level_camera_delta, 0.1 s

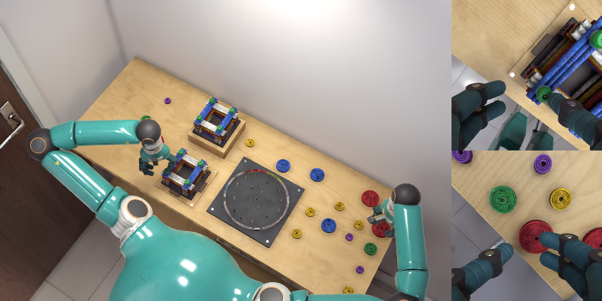R 457 1527 559, 0 100 1, -36 -1 93, 26, tips 0 -22 146, 12 21 146, -12 21 146. L -244 1502 753, 1 100 0, 99 -1 11, 42, tips 0 30 146, 12 -29 147, -12 -29 147. Base. Camera 1612, -2 88 48, 100 2 0

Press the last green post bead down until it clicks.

R500500500500500500499t500500500i500500500m500500500 L506479504500500502539t500524499i500486500m500487500 B500500500
